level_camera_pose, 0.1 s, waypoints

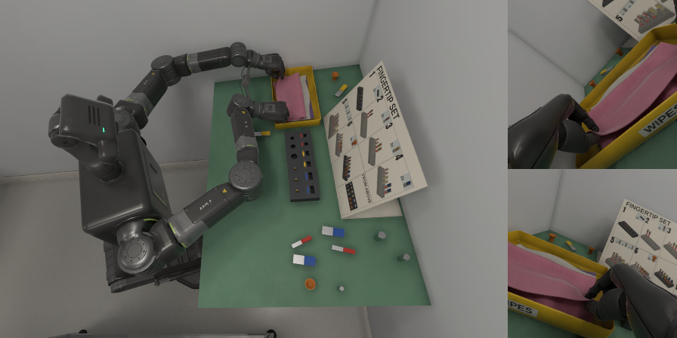R 5 809 645, 31 91 26, 95 -30 -7, 0, tips 14 40 125, 20 52 126, 6 45 63, -10 43 56, -22 41 51. L 3 808 855, 32 94 15, -95 32 3, 0, tips 12 -38 125, 17 -52 126, 6 -45 63, -10 -43 56, -22 -42 51. Base. Camera 846, -13 89 45, 99 14 0
R501702411531591526595470493000t500500500i500500500m500500500r500500500l500500500 L501702464532594515405532503000t500500500i500500500m500500500r500500500l500500500 B500500500

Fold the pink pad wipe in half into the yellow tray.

R501702411532591527595468493000t503516495i500485494m500500501 L501702464533593516405533503000t504482494i503517493 B500501501
